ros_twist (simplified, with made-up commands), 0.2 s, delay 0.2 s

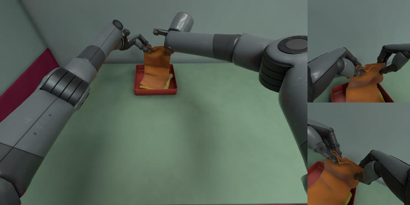R 814 -67 158, 16 13 -98, 99 -7 15, 0, tips 16 35 124, 24 50 125, 6 50 125, -13 48 121. L 827 22 158, 0 -78 -63, -98 11 -14, 0, tips 16 -40 125, 24 -52 126, 6 -53 126, -13 -48 121. Base. Head 0 49. Camera 128 -1 536, 66 0 -75, 0 -100 0

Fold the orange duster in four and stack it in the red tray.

right_twist: {linear: {x: -0.027, y: 0.008, z: -0.027}, angular: {x: 0.03, y: -0.11, z: 0.00}}
right_gripper: {position: 0.000}
right_thumb: {thumb_x: 0.000, thumb_y: 0.000, thumb_z: 0.000}
right_index: {index_x: 0.000, index_y: 0.000, index_z: 0.000}
right_middle: {middle_x: 0.000, middle_y: 0.000, middle_z: 0.000}
right_ring: {ring_x: 0.000, ring_y: 0.000, ring_z: 0.000}
left_twist: {linear: {x: -0.026, y: 0.008, z: -0.027}, angular: {x: 0.05, y: -0.15, z: -0.01}}
left_gripper: {position: 0.000}
left_thumb: {thumb_x: 0.000, thumb_y: 0.000, thumb_z: 0.000}
left_index: {index_x: 0.000, index_y: 0.000, index_z: 0.000}
left_middle: {middle_x: 0.000, middle_y: 0.000, middle_z: 0.000}
left_ring: {ring_x: 0.000, ring_y: 0.000, ring_z: 0.000}
cmd_vel: {linear: {x: 0.000, y: 0.000}, angular: {z: 0.00}}
head: {pan: 0.00, tilt: 0.00}
